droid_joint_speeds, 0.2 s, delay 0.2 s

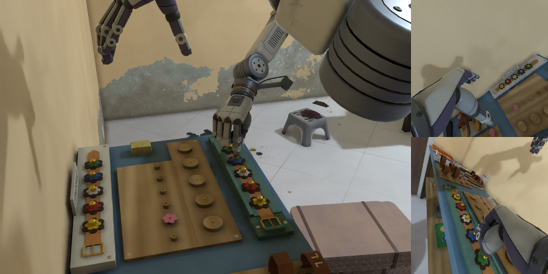R joints 46 73 -83 118 102 -12 -39, 422 -182 32, 12 33 -94, 55 76 34, 0, tips 21 44 80, 18 47 124, 6 44 75, -10 40 66, -22 39 60. L joints 94 19 -69 89 59 -97 63, 610 28 356, 0 0 -100, -100 0 0, 96, tips 15 12 123, 21 -106 124, 4 -106 125, -13 -107 122, -28 -104 102. Torso joints 706. Base. Camera 608 659 546, -12 -87 -48, -99 14 -1

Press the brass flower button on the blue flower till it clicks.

[-0.06, -0.03, 0.04, -0.05, 0.10, 0.00, -0.12, 1.00, 0.000, 0.000, 0.000, 0.000, 0.000, 0.000, 0.000, 0.000, 0.000, 0.000, 0.000, 0.000, 0.000, 0.000, 0.000, 0.00, -0.01, 0.00, -0.02, 0.00, 0.01, -0.01, 0.00, 0.000, 0.000, 0.000, 0.000, 0.000, 0.000, 0.000, 0.000, 0.000, 0.000, 0.000, 0.000, 0.000, 0.000, 0.000, -0.001, 0.000, 0.000, 0.00]
